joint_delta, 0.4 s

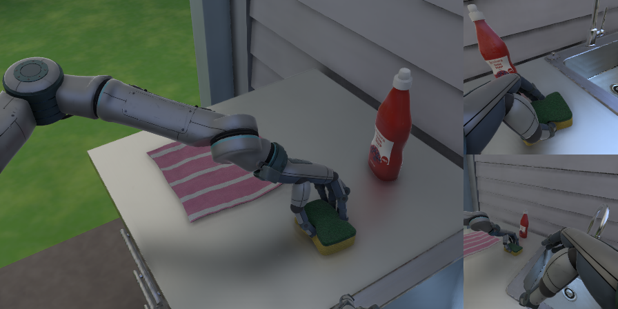R joints 146 66 54 120 110 39 -161, 496 -72 214, 2 57 -82, 88 37 29, 93, tips 15 -10 122, 21 103 119, 4 105 123, -13 105 119, -28 101 98. L joints 108 63 66 99 64 40 -123, 653 215 27, 18 -44 -88, -98 -20 -10, 48, tips 17 -14 122, 21 -75 123, 4 -79 123, -13 -73 120, -28 -73 108. Torso joints 748. Camera 390 -261 640, 16 74 -65, 97 -25 -5

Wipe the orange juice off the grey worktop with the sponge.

R499500500499501500498500 L508534493512520498465485t498496499i500503500m500501500r501503499l500501500
